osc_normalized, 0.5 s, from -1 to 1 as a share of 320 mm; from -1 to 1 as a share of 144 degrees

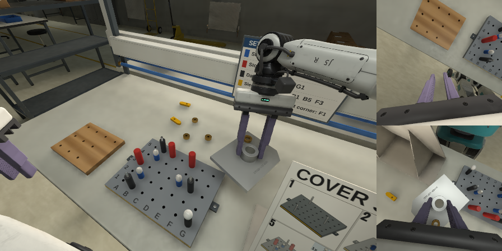R 480 -21 140, -34 -5 -94, -16 99 0, 46. L 200 470 163, 0 0 -100, 47 -88 0, 27. Base. Camera 148 31 499, 69 27 -67, 37 -93 0

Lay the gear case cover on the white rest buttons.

[-0.130, 0.313, 0.033, 0.001, -0.001, -0.206, 0.45, 0.000, 0.000, 0.000, 0.000, 0.000, 0.000, 0.59, 0.000, 0.000, 0.000]
